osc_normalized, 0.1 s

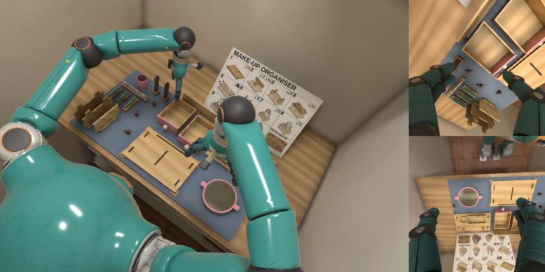R 311 -204 363, 0 0 -100, 0 100 0, 126, tips 0 -75 146, 12 74 147, -12 74 147. L 602 110 193, 2 3 -100, -79 -61 -4, 82, tips 0 54 146, 12 -46 147, -12 -46 147. Base. Camera -35 -266 1020, 52 17 -84, 54 -82 17

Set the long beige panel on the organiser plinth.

[0.000, 0.000, 0.000, 0.000, 0.000, 0.000, -1.00, 0.000, 0.000, 0.000, 0.000, 0.000, 0.000, 0.000, 0.000, 0.000, 0.093, -0.070, -0.086, 0.009, -0.009, -0.218, -0.04, 0.000, -0.011, 0.000, 0.000, 0.021, 0.000, 0.000, 0.021, 0.000, 0.000, 0.000, 0.000]
